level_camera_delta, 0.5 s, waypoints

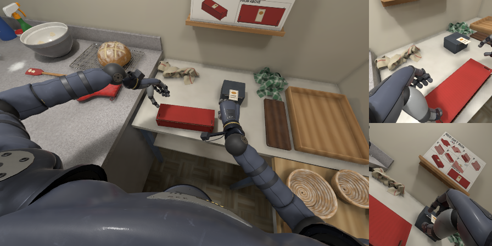R 162 510 380, 2 75 66, 1 -66 75, 14, tips 15 26 124, 15 67 126, 6 43 75, -10 40 66, -21 39 59. L -103 501 421, 40 87 -29, -49 -7 -87, 62, tips 15 -8 124, 21 -85 125, 4 -86 125, -13 -86 122, -28 -89 109. Base. Camera 635, 0 86 51, 100 0 0

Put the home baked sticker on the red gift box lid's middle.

R571522533520523499500t500500500i500501500m500501500r500500501l501500500 L414489495532505489501t500500500i499500500m500501499r500500500 B500500500
